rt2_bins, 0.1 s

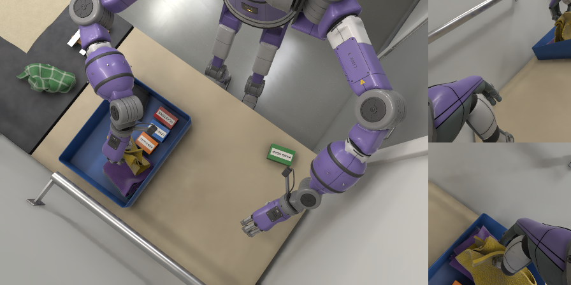R 600 -186 141, 0 0 -100, 98 -20 0, 5, tips 17 39 123, 22 60 124, 4 59 125, -12 56 121. L 620 270 127, 22 -14 -97, -81 52 -26, 66, tips 15 -6 124, 21 -87 125, 4 -87 125, -13 -87 122. Base. Camera 615 128 1302, -14 -6 -99, -40 92 0

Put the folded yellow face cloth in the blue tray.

0 132 127 127 128 128 127 255 128 129 128 128 128 128 128 128 128 128 128 128 128 128 128 128 128 128 78 128 128 128 128 128 128 128 128 128 128 128 128 128 128 128
